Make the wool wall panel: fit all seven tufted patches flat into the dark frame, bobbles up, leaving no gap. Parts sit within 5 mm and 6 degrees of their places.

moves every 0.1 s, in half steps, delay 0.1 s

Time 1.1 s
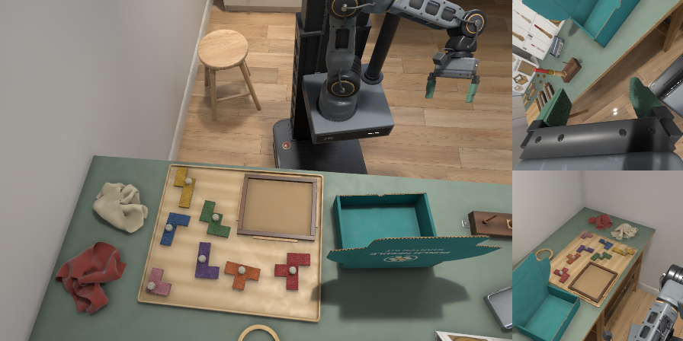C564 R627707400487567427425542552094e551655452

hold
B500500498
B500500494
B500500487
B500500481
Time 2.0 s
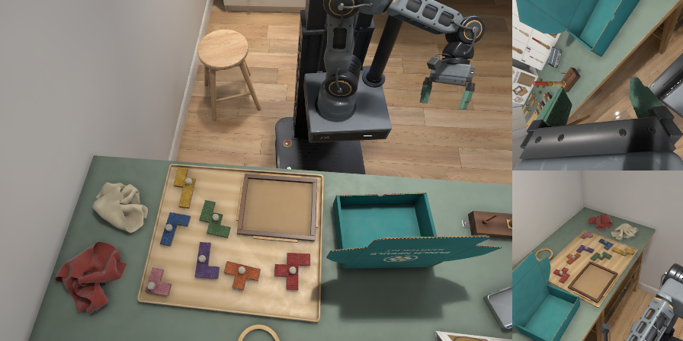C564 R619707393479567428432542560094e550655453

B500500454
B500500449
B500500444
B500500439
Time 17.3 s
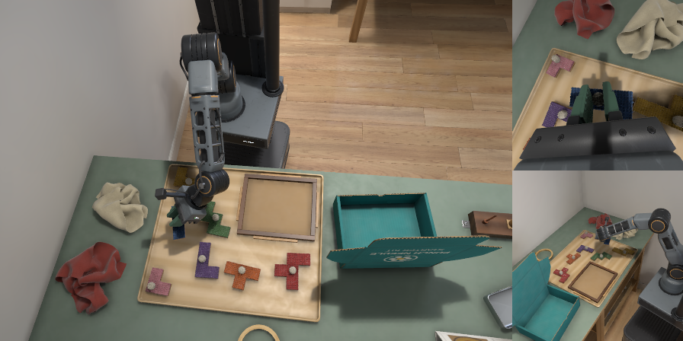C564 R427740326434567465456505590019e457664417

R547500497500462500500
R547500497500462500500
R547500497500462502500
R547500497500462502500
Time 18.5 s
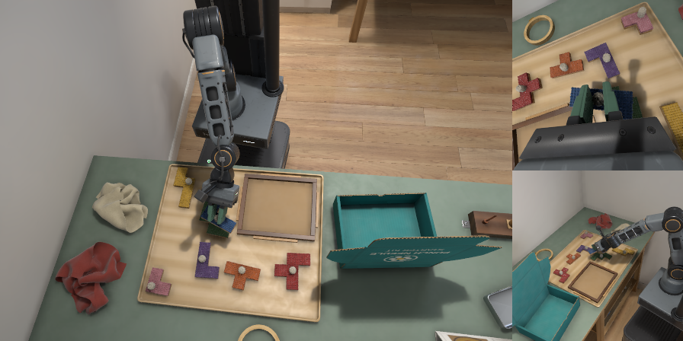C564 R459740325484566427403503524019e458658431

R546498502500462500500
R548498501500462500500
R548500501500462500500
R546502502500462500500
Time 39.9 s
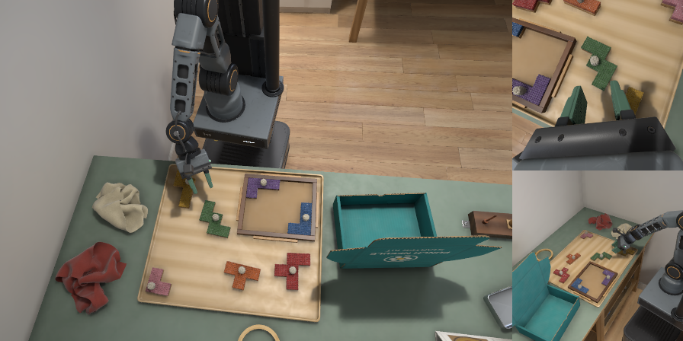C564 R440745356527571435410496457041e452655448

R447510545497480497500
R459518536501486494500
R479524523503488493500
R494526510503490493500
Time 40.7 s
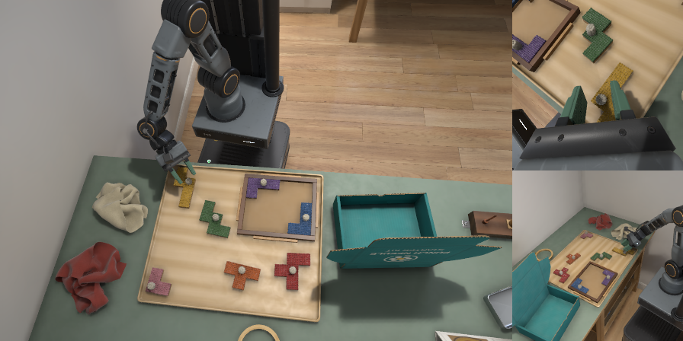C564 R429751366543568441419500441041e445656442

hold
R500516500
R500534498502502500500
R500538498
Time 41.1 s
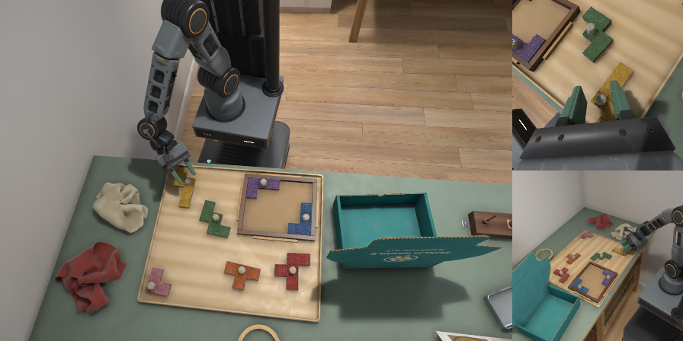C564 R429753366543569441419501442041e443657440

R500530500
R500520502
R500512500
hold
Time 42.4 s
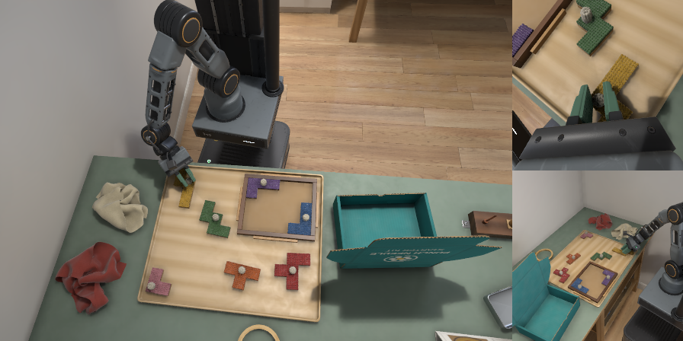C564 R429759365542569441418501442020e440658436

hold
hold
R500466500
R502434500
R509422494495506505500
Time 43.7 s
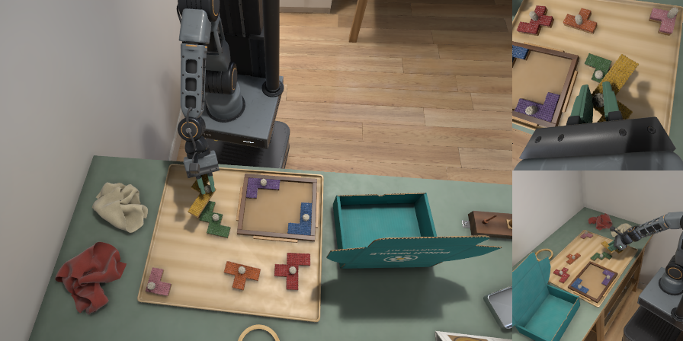C564 R453740347510568428402495481019e454655451

R564500473501534494500
R564500477501534494500
R564500483503536493500
R565498489501536494500
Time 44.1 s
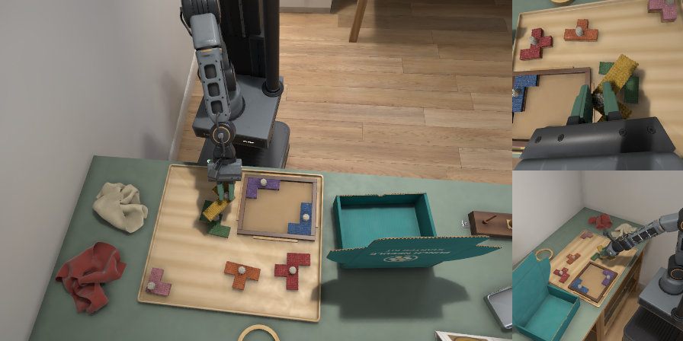C564 R467740342493569428400499509019e457655445

R564500493501536494500
R563502498501536494500
R562502500499536496500
R561500506499536496500
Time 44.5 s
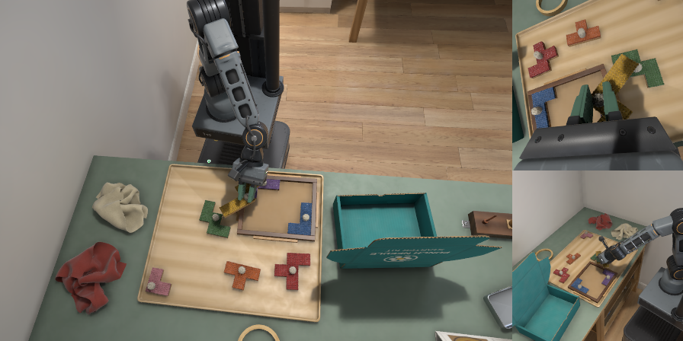C564 R481740341476569432407503536019e463657438

R564500512499536496500
R565500516499536496500
R564502520500536498500
R566512526500536500500
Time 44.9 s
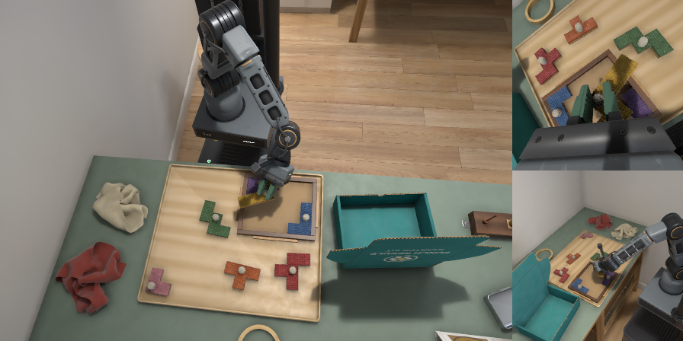C564 R498740346457569442423506564019e472660432

R564524528503536503500
R542540521506532507500
R519552512506524507500
R507548504503512503500
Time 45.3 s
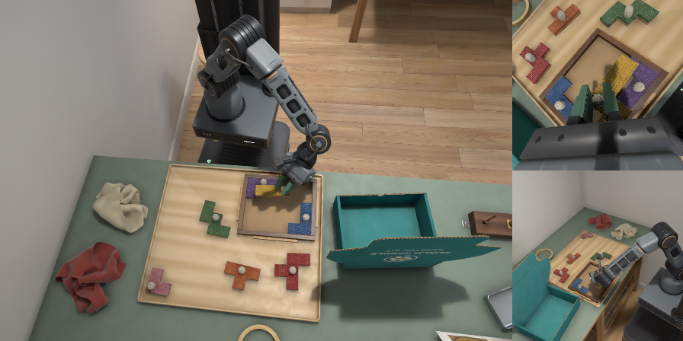C564 R506748350443569454438500578019e484667424

R502536501
R500518500500500500500
hold
hold
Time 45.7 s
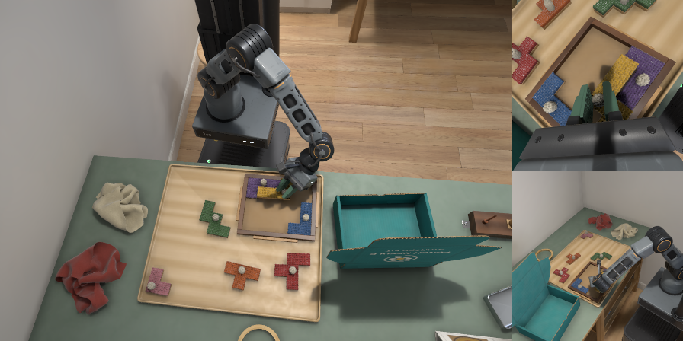C564 R506753350442568456439500579019e487669422

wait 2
R498502500502502500500
R498508500
R500510498
R500512498
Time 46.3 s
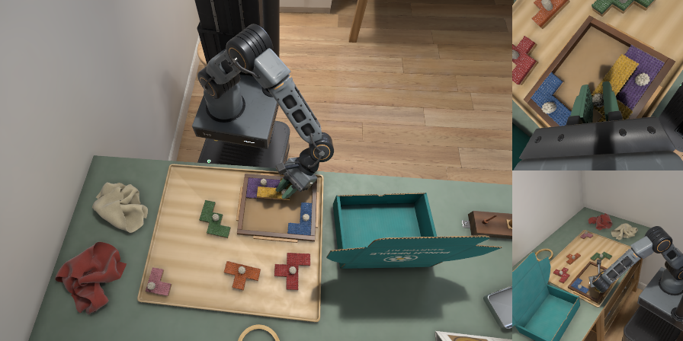C564 R506754350442569457440499580019e487670421

R500512500
R499514502
R497512505
R495510505
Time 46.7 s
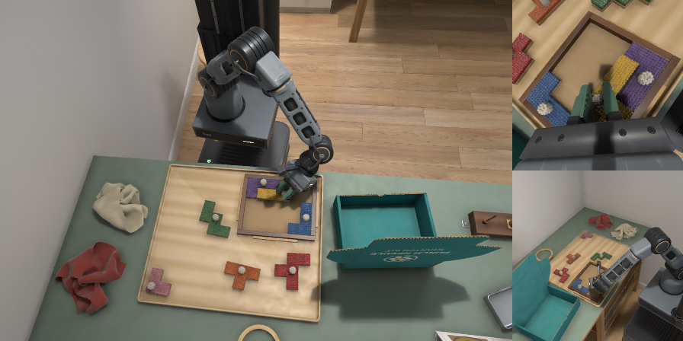C564 R506757350442569457440499580019e488670421

R497508505
hold
R500502500
hold
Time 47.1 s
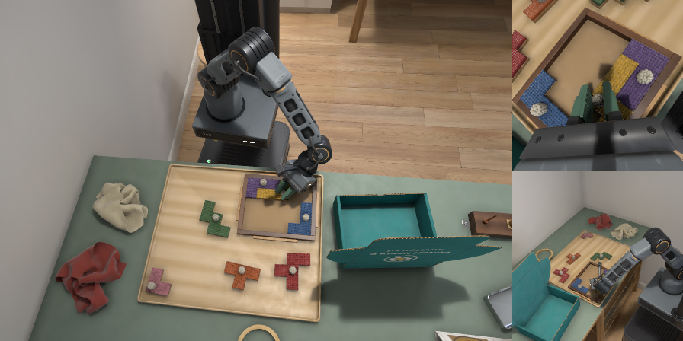C564 R505758351442569457440499580019e488671421

hold
R500500500500500500510
hold
hold
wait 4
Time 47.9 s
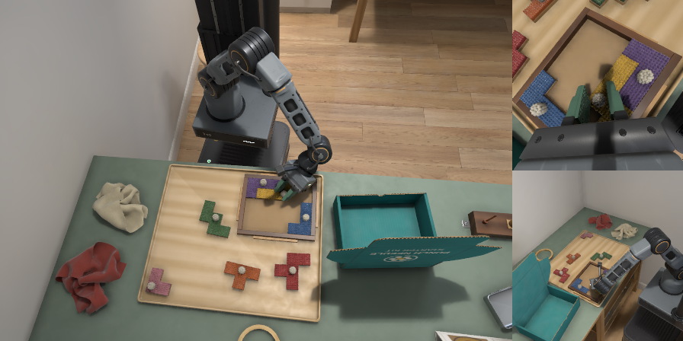C564 R505758351442569457440499580029e488671421

hold
R498468499
R491438498500500500511
R467432491500496500500
R440440481500490502500
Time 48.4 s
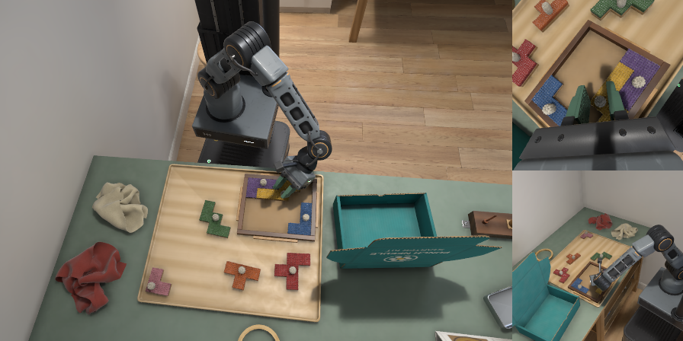C564 R500746349443569455438499578039e483666424

R422464475500486500500
R411486471500486500500
R406498468500486500500
R406498468498484500500
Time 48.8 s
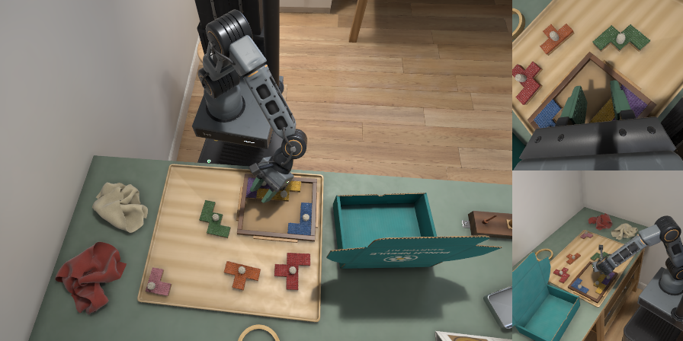C564 R483743343448569450430499572040e472661428

R407498470498484500500
R407500470500484500500
R407500470500484500500
R414504473500486500500
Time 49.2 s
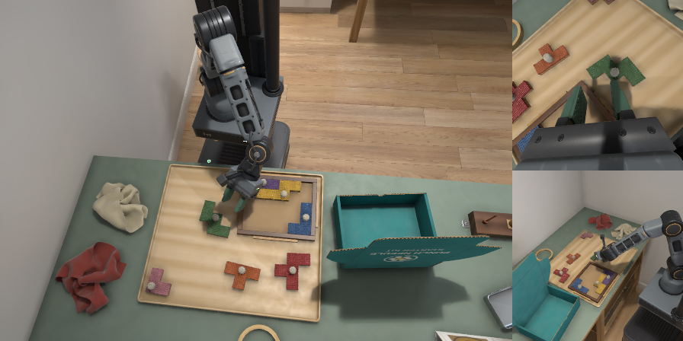C564 R462743337455569444422500563040e463659430

R431516477498490500500
R451530483498492500500
R473534490500494502500
R491530496500496500500
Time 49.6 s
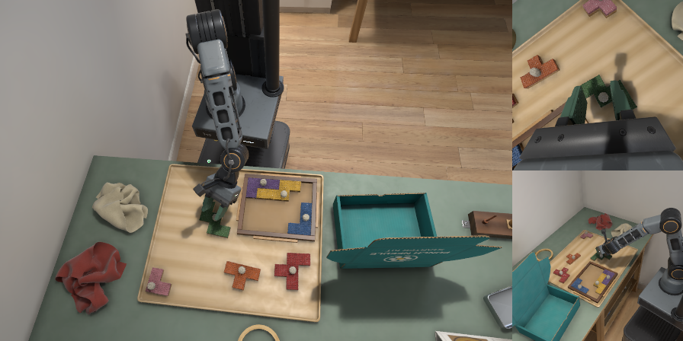C564 R451749333458569441418500557040e460660427

R500518500
R500506502500500500500
hold
hold
R500518500
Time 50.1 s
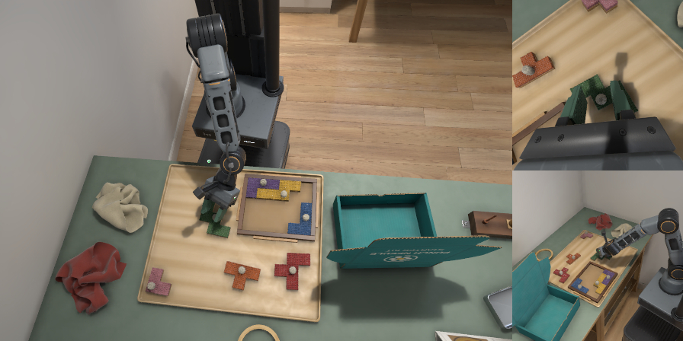C564 R451751333459569440418500557040e460660426

R498534500
R498538499
R500530500
R500520502
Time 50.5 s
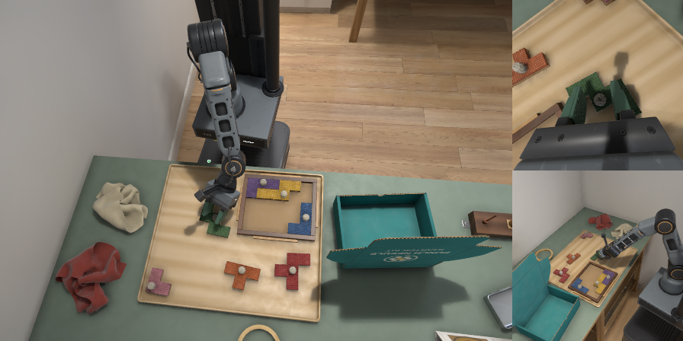C564 R450757333459569441418500557040e461662421

R500512502
hold
hold
hold
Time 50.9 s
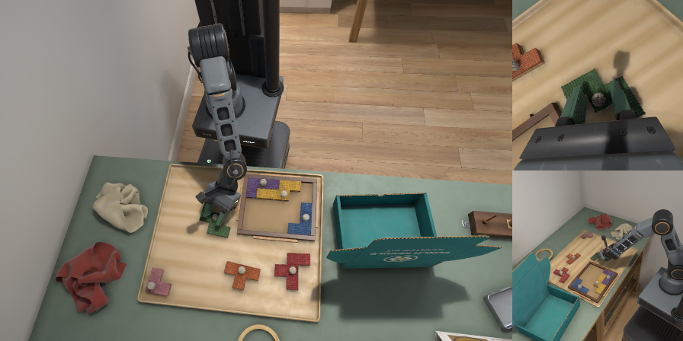C564 R450760333459569440418500557040e461663420

R500500500500498500460
hold
hold
hold
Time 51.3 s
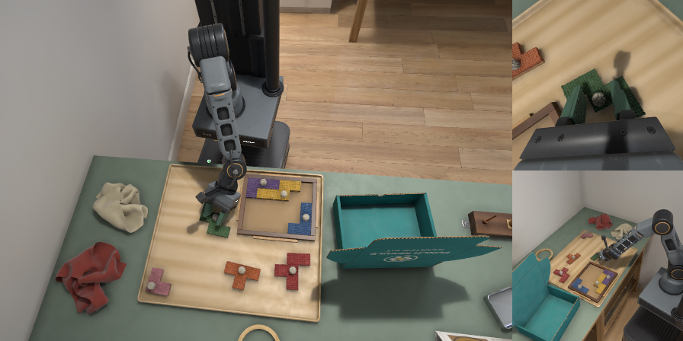C564 R450760333459569440417500556032e461663420

hold
hold
hold
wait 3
R498464500
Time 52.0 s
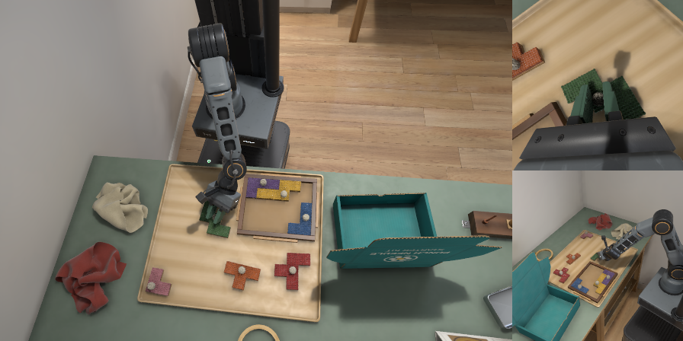C564 R450760333459569440417500556020e461663420

R500430500498500500500
R513418503496490499500
R530426503494478499500
R543448507494470499500
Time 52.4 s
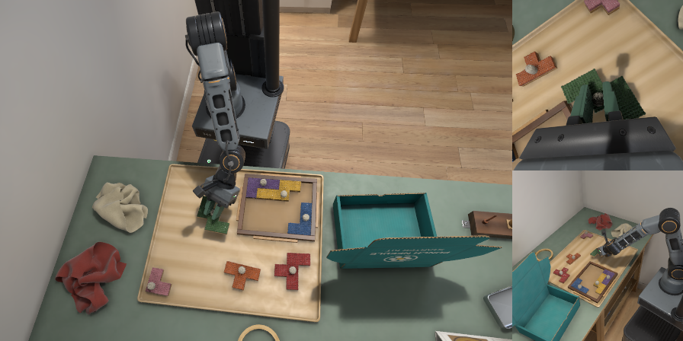C564 R452746333463568436414501551020e459658432

R551470509496464499500
R556486510500462500500
R556494512502464500500
R556500512502462501500
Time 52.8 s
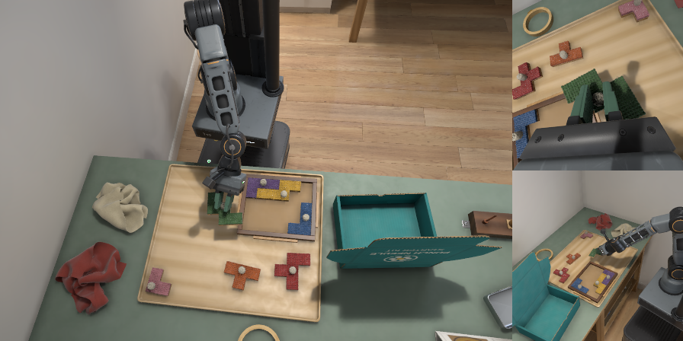C564 R464739335482567428404502527020e458656439

R554500510502462501500
R552500511502464501500
R552500513500462502500
R552500513500462500500
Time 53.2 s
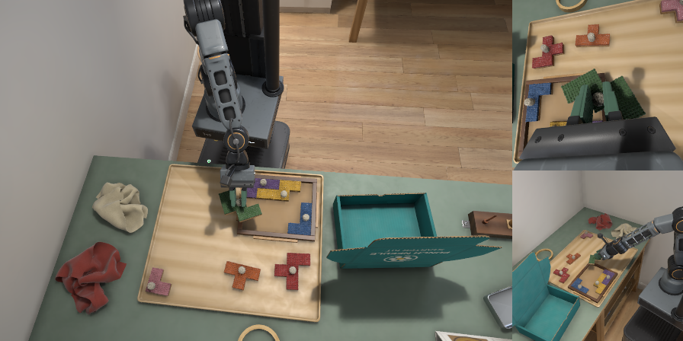C564 R476740338502568426400501498020e458656442

R552500513500462500500
R550500511500464502500
R548500512500466502500
R548500512500466500500
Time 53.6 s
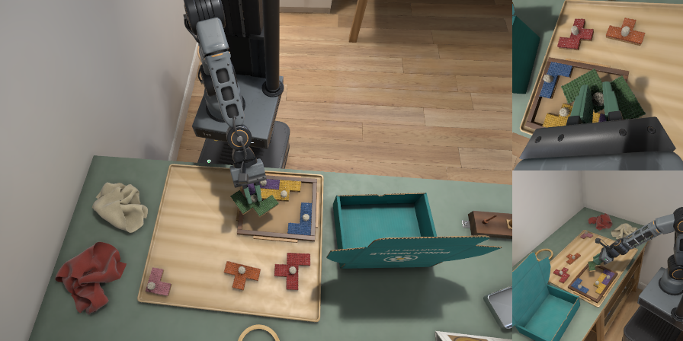C564 R487740341522568429405500470020e458656442

R548500514500464500500
R548500514498464500500
R548500514498466500500
R548498514498466500500
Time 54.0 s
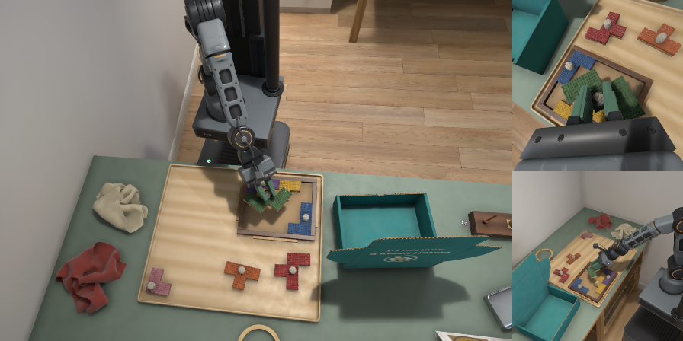C564 R498740344539567437416499446020e459656441

R549500515498466500500
R549502515498466500500
R551504515498466500500
R551514515500466500500
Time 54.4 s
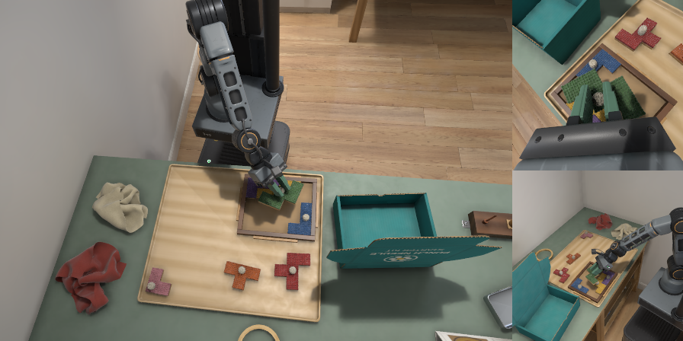C564 R509740347554567449433497426020e461657437

R546526514504466499500
R533542511506472501500
R520550508506480501500
R509544504504490501500
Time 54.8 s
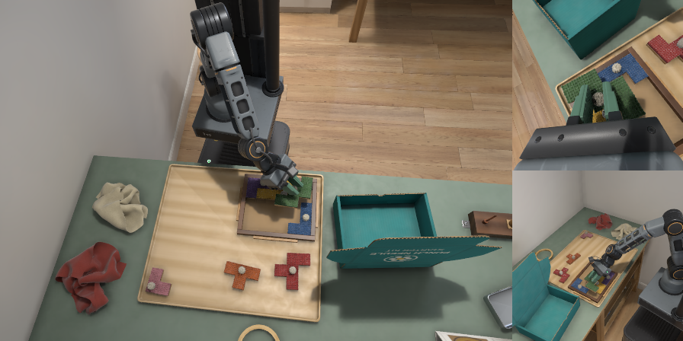C564 R518747350564568465452500412020e464660428

R500530502
R498516500
hold
R500500500
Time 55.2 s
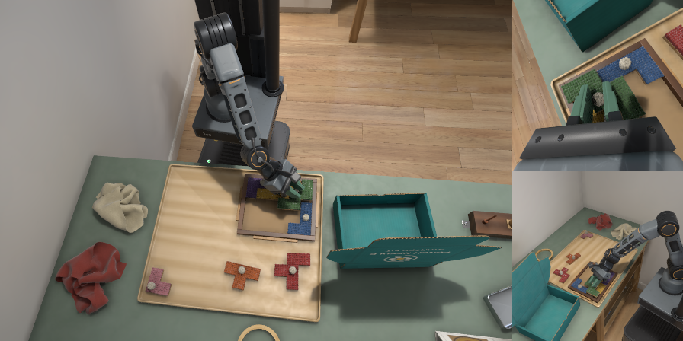C564 R519753350565569467454501411020e465661425

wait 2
R500502500
R500506500
R500510500
R500512500
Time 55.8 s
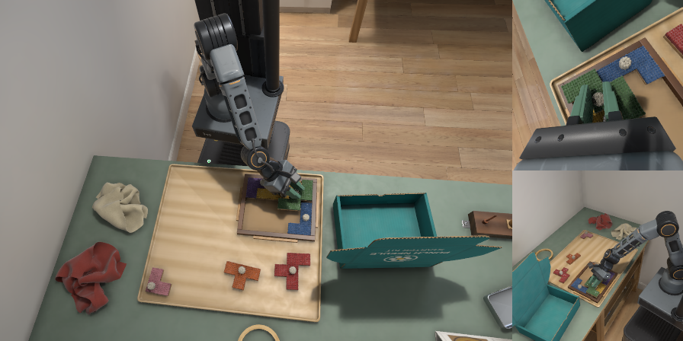C564 R519754350565569467454501411020e466661425

R500512500
R500512500
R502512501
R503512503
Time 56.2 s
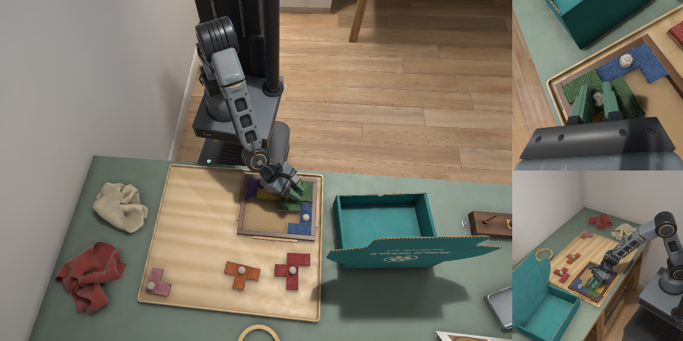C564 R519757350565569467454501411020e466662423

R503508503
R502504501
hold
hold
